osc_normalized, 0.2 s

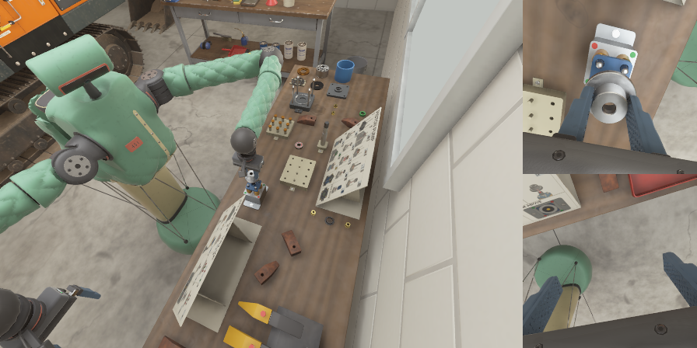R 507 -580 359, 0 0 -100, 0 -100 0, 110. L 646 51 190, 0 1 -100, -100 -6 0, 36. Base. Camera 968 -386 984, -30 48 -83, 90 42 -8

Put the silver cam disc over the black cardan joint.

[0.002, -0.001, -0.002, 0.000, 0.000, 0.000, -1.00, -0.003, -0.006, -0.100, 0.000, 0.000, 0.000, 1.00, 0.000, 0.000, 0.000]
